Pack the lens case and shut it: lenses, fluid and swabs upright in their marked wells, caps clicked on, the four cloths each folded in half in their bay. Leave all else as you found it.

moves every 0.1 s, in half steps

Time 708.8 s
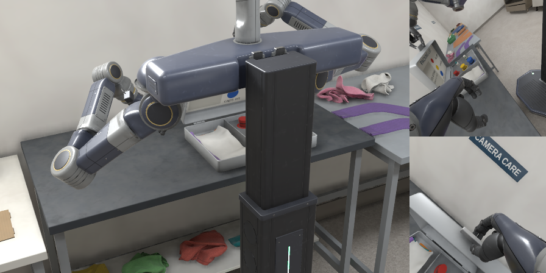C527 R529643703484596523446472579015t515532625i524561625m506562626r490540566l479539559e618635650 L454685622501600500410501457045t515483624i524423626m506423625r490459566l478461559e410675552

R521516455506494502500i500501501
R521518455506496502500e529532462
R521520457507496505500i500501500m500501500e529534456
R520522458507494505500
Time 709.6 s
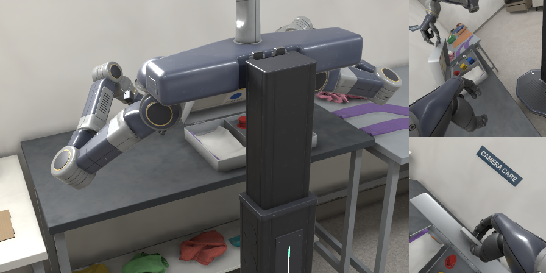C527 R538654685475592531442460571017t515531625i524562625m506563626r490540566l479539559e630655629 L454685622501600500410501457045t515483624i524423626m506423625r490459566l478461559e410675552

R519528460505496504500i500501500m500501500e509548432
R518530462504496506500e503548425
R517532464507494505500t500499499i500501500e495556420
R517534464507494505500e473576419
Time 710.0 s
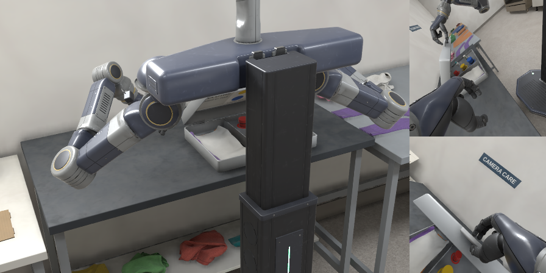C527 R542661677471589534441455567019t515530624i524563625m506563626r490540566l479539559e630667611 L454685622501600500410501457045t515483624i524423626m506423625r490459566l478461559e410675552

R516534468505496504500t500499499i500502500m500501499e442602426
R513526475505496504500t500499500i500501500e400624449
R509520480503496503500m500501500e368624473
R508522482501496503500i500501500m500501500e357602483
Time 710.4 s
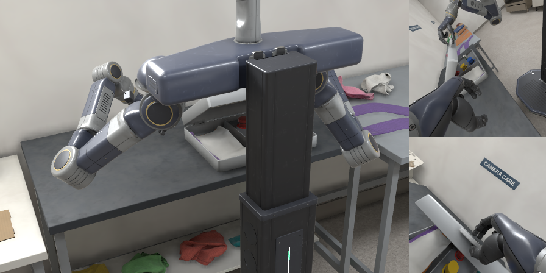C527 R544667672466587536441450564022t515527624i524565625m506564625r490540566l479539559e609692599 L454685622501600500410501457045t515483624i524423626m506423625r490459566l478461559e410675552

R509526480504496502500e347580481
R509528478503496503500m500501500e342558479
R511528479503498503500e358534481
R510528481504496502500i500501500m500501500e383514485
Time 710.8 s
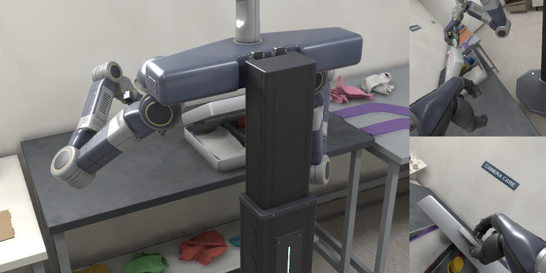C527 R546673668463585538441447561023t515527624i524565625m506565625r490540566l479539559e575706594 L454685622501600500410501457045t515483624i524423626m506423625r490459566l478461559e410675552

R509522484502496501500
R505518487501498503500
R506512492
Rt499501500
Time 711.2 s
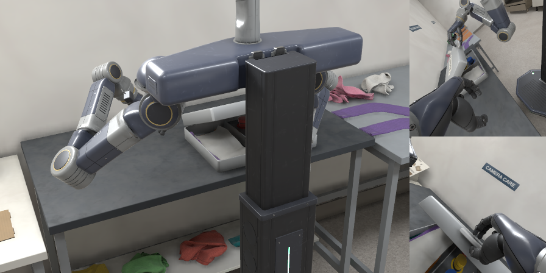C527 R547676666461584539441445559024t515527624i524566625m506566625r490540566l479539559e559706592 L454685622501600500410501457045t515483624i524423626m506423625r490459566l478461559e410675552

hold
hold
hold
hold
hold
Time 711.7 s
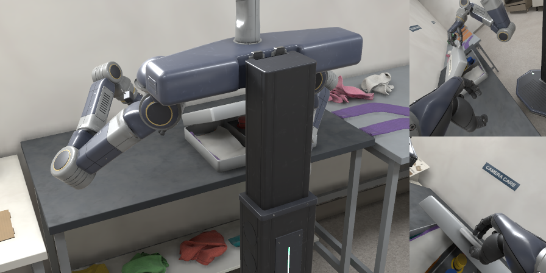C527 R547676666461584538441446560025t515527625i524566625m506566625r490540566l479539559e559706592 L454685622501600500410501457045t515483624i524423626m506423625r490459566l478461559e410675552

R502498501
Rt500502499
hold
Rt499503499
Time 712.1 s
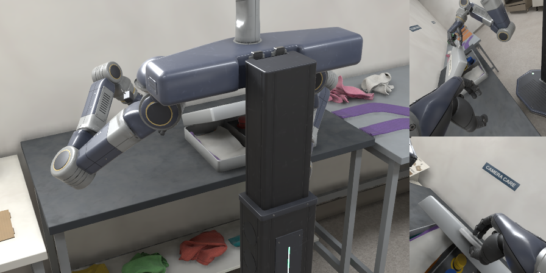C527 R547676666462584538441446560025t515526624i524566625m506566625r490540566l479539559e560706592 L454685622501600500410501457045t515483624i524423626m506423625r490459566l478461559e410675552

R501500498
R502504496502498501500
R503510493502496501500m500501500
R505518489503496503500
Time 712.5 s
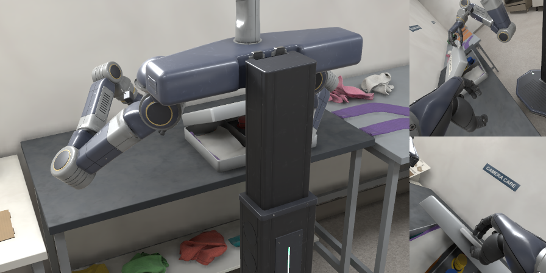C527 R547677666461583539440445558024t515528624i524566625m506566625r490540566l479539559e557706592 L454685622501600500410501457045t515483624i524423626m506423625r490459566l478461559e410675552

R508522486t500501500i500501500m500502500e453492487
R508526486503498503500t500500501m500501500e459490485
R509532484505496504500t500499500i500502500m500501500e459490485
R509534484505496504500t500499500i500501500e463488484
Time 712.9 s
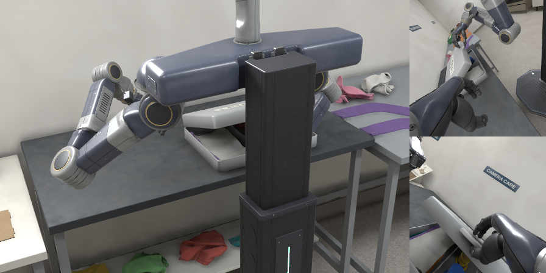C527 R548683663457581540441441555026t515527625i524567625m506567625r490540566l479539559e546703589 L454685622501600500410501457045t515483624i524423626m506423625r490459566l478461559e410675552

R509534484503496503500t500499500i500501500m500501500e472488484
R508534486503496503500t500499500e479490483
R508534486503496503500t500499500i500501500m500502500e485492483
R507534488505496504500i500501500e492492483
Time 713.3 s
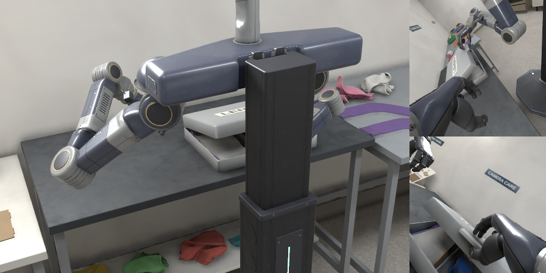C527 R549691660454578541441438552029t515524625i524568625m506569625r490540566l479539559e540701585 L454685622501600500410501457045t515483624i524423626m506423625r490459566l478461559e410675552

R508534491504496506500t499499500i500502500e494494484
R508532491502496505500i500501500e500496485
R506530492503496503500i500501500m500501500e504498484
R505528493503496503500t499500499e504500486
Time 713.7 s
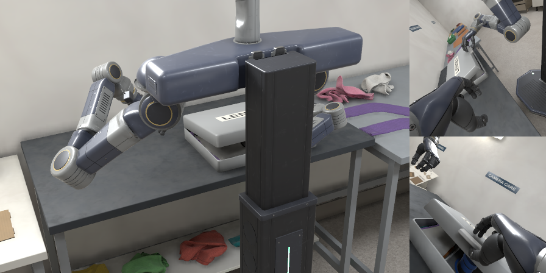C527 R550698658449575542442434548033t515522625i524570625m506570625r490540566l479539559e539700581 L454685622501600500410501457045t515483624i524423626m506423625r490459566l478461559e410675552

R505526493i500501500m500501500e502498490
R505524493504498502500
R504522495503498503500i500501500m500501500
R504520495501498503500
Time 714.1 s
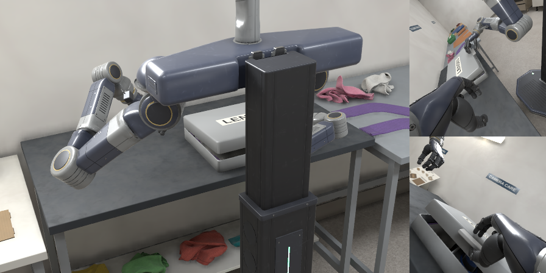C527 R551704657447573543443432546034t515522624i524571625m506571625r490540566l479539559e539699579 L454685622501600500410501457045t515483624i524423626m506423625r490459566l478461559e410675552

R505518498501498503500i500501500
R505514498502498501500t499501500
R503512497502498501500
R502512496
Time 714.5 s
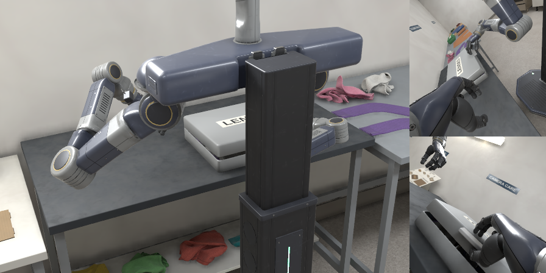C527 R551707657445572543443430544035t514522624i524572625m506572625r490540566l479539559e539699580 L454685622501600500410501457045t515483624i524423626m506423625r490459566l478461559e410675552

R503512499499498502500t501499500
R503510499
R501510498500498500500m500499500
R501512498
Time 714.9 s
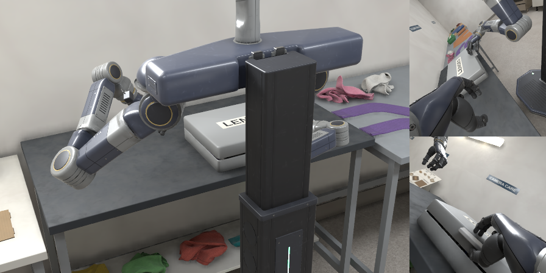C527 R552710656444571542443430543037t515521624i524572625m506572625r490540566l479539559e540700580 L454685622501600500410501457045t515483624i524423626m506423625r490459566l478461559e410675552

R500506500502500501500
R503504499
R503504497
R503504499
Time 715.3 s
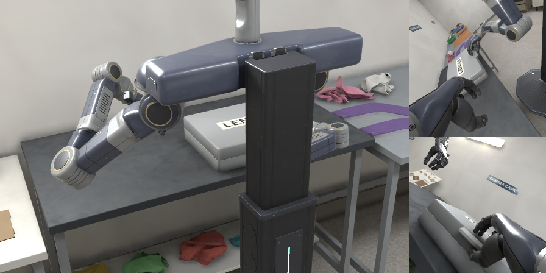C527 R552711656444571543444429542037t515521624i524572626m506573625r490540566l479539559e539700580 L454685622501600500410501457045t515483624i524423626m506423625r490459566l478461559e410675552

Rm500499500
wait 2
R503502499t500495501i499505500m499504500 Lt500507500i500494500m500494500
R503500497i499506500 Lt500515500i500485500m500485500
R507500494t500493500i499509499m499508499 Lt500522500i500478500m500478500
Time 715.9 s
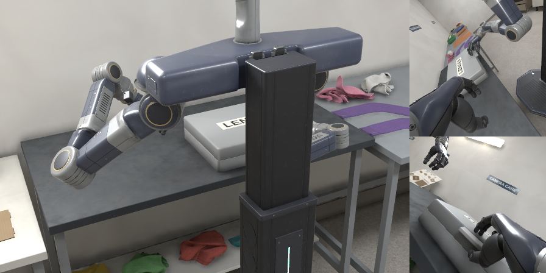C527 R552711656444571543444429542044t515518625i523576626m506576625r490540566l479539559e539700580 L454685622501600500410501457057t515489624i524417626m506417626r490459566l478461559e410675552

R512498492t500497500i500503500m500503500 Lt500522499i500481500m500478500
R517498490t500494500i501504500m501505500
R523496488t500496500 Li500494499
R529492482498496499500t500494500i500505500m500505500e524510504
